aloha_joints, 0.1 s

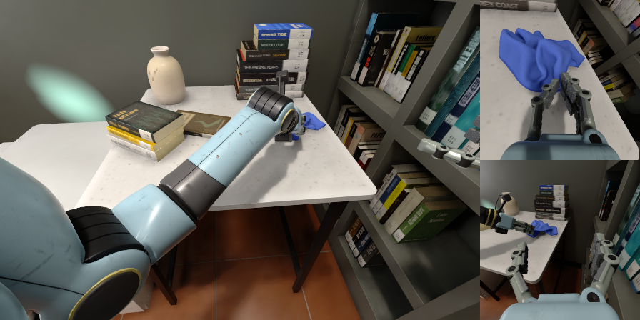R joints 23 -2 75 80 -60 96, 613 -26 892, 50 87 -7, 87 -49 5, 104. L joints 11 -2 95 -11 -49 -151, 611 257 792, 81 12 -58, 32 -91 25, 3. Torso joints 417. Head 40 41. Camera 139 54 1101, 58 49 -66, 64 -77 0
[0.188, -0.037, 1.660, -0.199, -0.853, -2.639, 0.03, 0.404, -0.037, 1.314, 1.398, -1.052, 1.677, 1.00, 0.417, 0.698, 0.715]

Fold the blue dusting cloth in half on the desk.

[0.206, -0.037, 1.724, -0.187, -0.934, -2.658, 0.06, 0.405, -0.037, 1.313, 1.398, -1.052, 1.677, 1.00, 0.417, 0.698, 0.715]
